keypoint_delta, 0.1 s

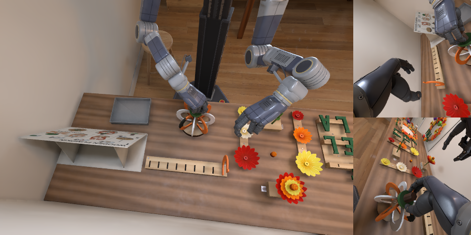R 55 724 398, 0 100 0, 86 0 -50, 35, tips 15 21 124, 24 72 125, 6 72 125, -10 40 63, -21 40 56. L 220 603 240, -8 93 -35, 94 18 28, 63, tips 15 -8 124, 24 -85 126, 6 -86 125, -10 -40 66, -21 -39 59. Base. Camera 908, -3 90 43, 100 4 0

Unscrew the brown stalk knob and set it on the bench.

R503501501514499522484499478t500500500i500500500m501500500r500500502l500500502 L500500499496500500505502502t500500500i500499500m500501500r500500500l500500500 B500500500
